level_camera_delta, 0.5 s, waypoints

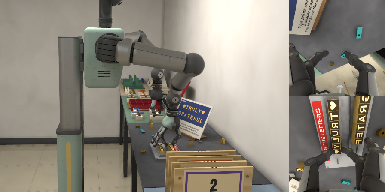R 142 569 1695, -6 100 -1, -99 -6 -12, 15, tips 0 -17 144, 23 78 145, 0 16 146, -23 85 143. L 87 484 2008, 3 100 5, -53 5 -85, 44, tips 0 32 145, 23 -103 129, 0 -30 147, -23 -102 129. Base. Camera 611, 0 19 98, 100 -2 0

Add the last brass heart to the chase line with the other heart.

R500492499500501500507t500495500i500504498m500505500r500501500 L500500500500500500501t500500500i500501500m500500500r500500500 B500500500
